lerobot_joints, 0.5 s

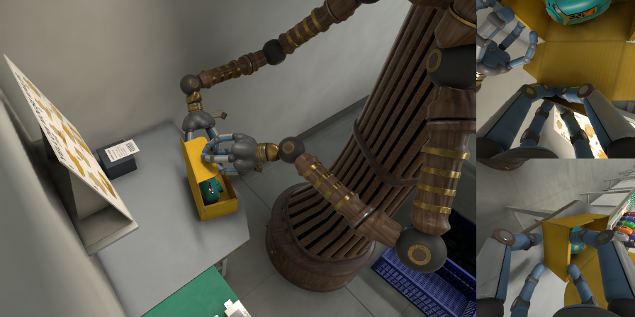R joints 42 39 -75 80 79 -78 -31, 657 -34 875, -13 67 -73, 59 64 48, 76, tips 0 -48 179, 48 0 179, 0 48 179, -47 0 179. L joints 80 46 -123 128 -13 -46 25, 653 104 1027, 86 -33 -38, -12 60 -79, 11, tips 0 15 179, 14 2 179, 0 -16 178, -15 -5 178. Torso joints 473. Base. Camera 699 798 1808, -14 -65 -75, -99 14 6
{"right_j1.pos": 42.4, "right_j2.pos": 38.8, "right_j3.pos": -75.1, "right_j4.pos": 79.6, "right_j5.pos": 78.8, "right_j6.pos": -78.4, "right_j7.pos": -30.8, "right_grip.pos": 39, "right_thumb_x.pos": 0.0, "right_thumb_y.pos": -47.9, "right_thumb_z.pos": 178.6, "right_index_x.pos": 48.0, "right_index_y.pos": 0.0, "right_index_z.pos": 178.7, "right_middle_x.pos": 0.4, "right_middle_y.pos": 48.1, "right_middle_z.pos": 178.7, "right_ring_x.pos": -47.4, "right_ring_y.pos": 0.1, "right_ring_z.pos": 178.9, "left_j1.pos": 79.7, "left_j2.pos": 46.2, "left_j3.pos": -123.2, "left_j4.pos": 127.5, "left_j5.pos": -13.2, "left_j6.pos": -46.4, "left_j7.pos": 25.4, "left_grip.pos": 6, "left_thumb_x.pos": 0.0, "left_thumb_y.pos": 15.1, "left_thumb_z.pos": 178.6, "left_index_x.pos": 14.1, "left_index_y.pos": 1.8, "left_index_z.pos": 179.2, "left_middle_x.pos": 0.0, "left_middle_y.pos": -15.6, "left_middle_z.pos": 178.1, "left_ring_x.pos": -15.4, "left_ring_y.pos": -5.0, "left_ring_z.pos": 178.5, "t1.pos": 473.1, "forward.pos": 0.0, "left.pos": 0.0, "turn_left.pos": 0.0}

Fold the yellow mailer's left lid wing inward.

{"right_j1.pos": 42.4, "right_j2.pos": 38.8, "right_j3.pos": -75.6, "right_j4.pos": 79.7, "right_j5.pos": 77.7, "right_j6.pos": -78.3, "right_j7.pos": -30.4, "right_grip.pos": 31, "right_thumb_x.pos": 0.0, "right_thumb_y.pos": -48.2, "right_thumb_z.pos": 178.7, "right_index_x.pos": 42.2, "right_index_y.pos": -7.8, "right_index_z.pos": 177.5, "right_middle_x.pos": -4.4, "right_middle_y.pos": 42.1, "right_middle_z.pos": 177.7, "right_ring_x.pos": -47.5, "right_ring_y.pos": 0.1, "right_ring_z.pos": 178.8, "left_j1.pos": 69.0, "left_j2.pos": 55.8, "left_j3.pos": -108.9, "left_j4.pos": 132.1, "left_j5.pos": 17.0, "left_j6.pos": -59.2, "left_j7.pos": 25.7, "left_grip.pos": 36, "left_thumb_x.pos": 0.0, "left_thumb_y.pos": 45.5, "left_thumb_z.pos": 178.6, "left_index_x.pos": 45.8, "left_index_y.pos": 0.0, "left_index_z.pos": 178.8, "left_middle_x.pos": -0.1, "left_middle_y.pos": -47.3, "left_middle_z.pos": 178.7, "left_ring_x.pos": -45.7, "left_ring_y.pos": -0.4, "left_ring_z.pos": 178.7, "t1.pos": 472.6, "forward.pos": 0.0, "left.pos": 0.1, "turn_left.pos": 0.0}
